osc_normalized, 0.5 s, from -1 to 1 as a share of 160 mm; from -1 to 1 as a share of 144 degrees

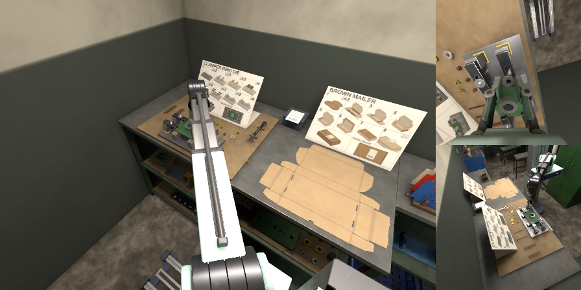R 507 -482 143, 0 0 -100, 29 96 0, 25. Base. Camera 1 103 792, 41 -59 -70, -83 -56 0

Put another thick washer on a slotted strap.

[-0.009, 0.003, -0.029, -0.003, -0.002, 0.006, 0.68, 0.000, 0.000, 0.000]
